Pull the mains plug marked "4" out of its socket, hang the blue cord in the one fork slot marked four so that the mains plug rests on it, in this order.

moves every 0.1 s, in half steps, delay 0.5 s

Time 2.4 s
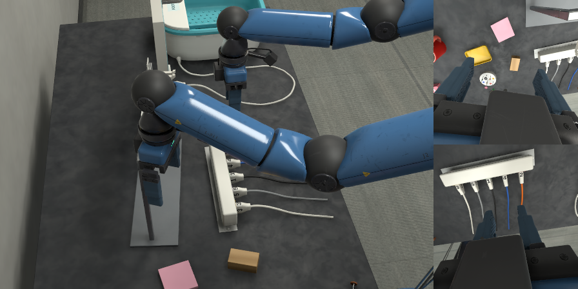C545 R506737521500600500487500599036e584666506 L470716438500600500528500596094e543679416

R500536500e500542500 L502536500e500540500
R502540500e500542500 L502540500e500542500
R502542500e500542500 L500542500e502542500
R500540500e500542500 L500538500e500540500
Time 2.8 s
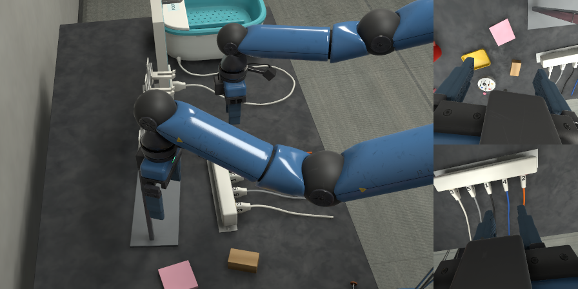C545 R506748521500600500487500599036e584674506 L470727438500600500528500596094e543689416

R500540500e500542500 L500538498e500542500
R500540498e500542500 L500540500e500542500
R500542498e500542500 L502542500e502542500
R500542500e500542500 L502542500e502542500
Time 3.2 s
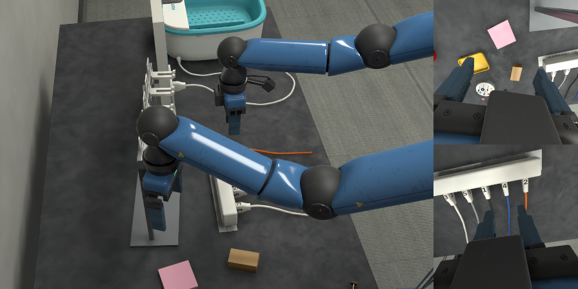C545 R506757521500600500487500599036e584684506 L470736438500600500528500596094e544698416

R502540500e500542500 L500542500e500542500
R500540500e500540500 L500540500e500540500
R500540500e500542500 L500538500e500540500
R500540500e502544500 L500540500e500542500
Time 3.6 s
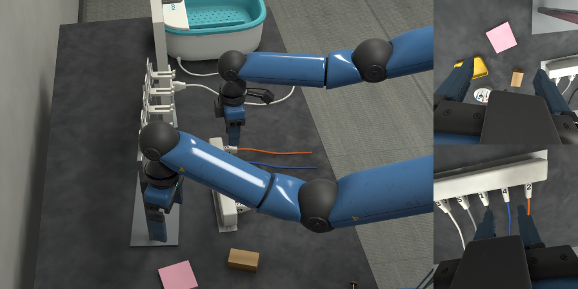C545 R506766521500600500487500599036e584693506 L470746438500600500528500596094e543708416

R500540500e502544500 L500540500e500542500
R502540500e500544500 L502540498e502544500
R502540500e500542500 L502540498e502542500
R500540500e500540500 L500540500e500540500
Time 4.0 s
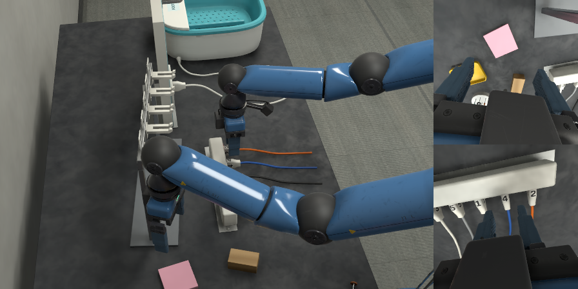C545 R506776521500600500487500599036e584702506 L470755438500600500528500596094e544717416

R500536500e500544500 L500536500e500540502
R500526500e504546501 L500526500e498536502
R500516500e502532500 L500516500e502522502
R500506500 L500506500
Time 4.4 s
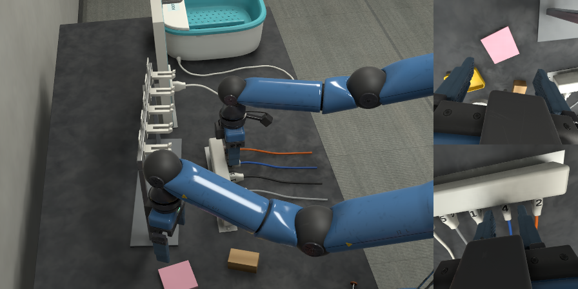C545 R506785521500600500487500599036e584712506 L470764438500600500528500596094e543727416

hold
hold
hold
hold
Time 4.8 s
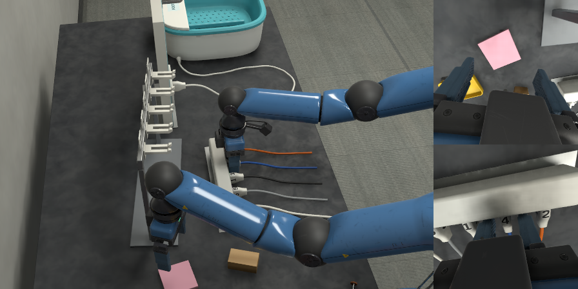C545 R506792521500600500487500599036e584722506 L470771438500600500528500596094e543735416

R500502500500500500464
hold
hold
hold
hold
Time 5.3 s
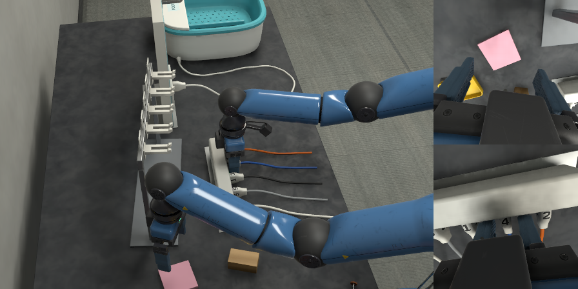C545 R506792521500600500487500599036e584723506 L470772438500600500528500596094e543736416

hold
R502498500
R510498501
R524498503
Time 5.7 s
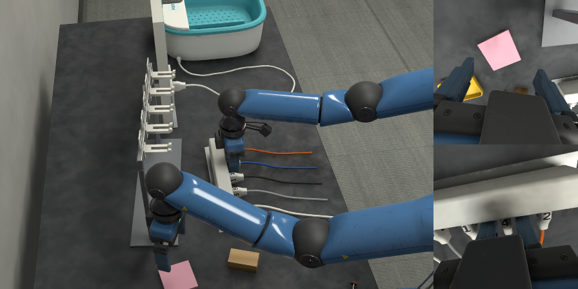C545 R506793521500600500487500599024e584723506 L470772438500600500528500596094e543736416

R536498505
R546496504
R546478504500502502500
R530456500499502506500
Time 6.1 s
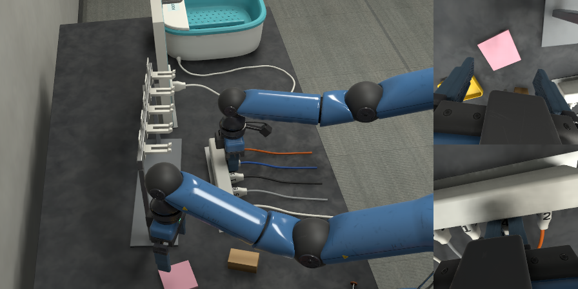C545 R506793521500600500487500599013e584723506 L470772438500600500528500596094e543736416

R507434491497500510500
R488412484498500514500
R480398481498502516500 L498502500
R479396479497502520500
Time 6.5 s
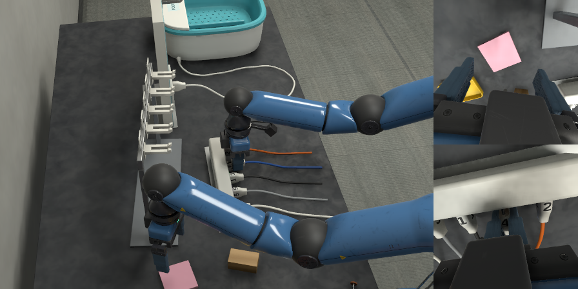C545 R511793522500600500487500599013e590734506 L469772438501600500528499596094e543736416

R477402479496502526500
R473414474496502532500 L502498500
R468432471497502536500
R466450471497502536500
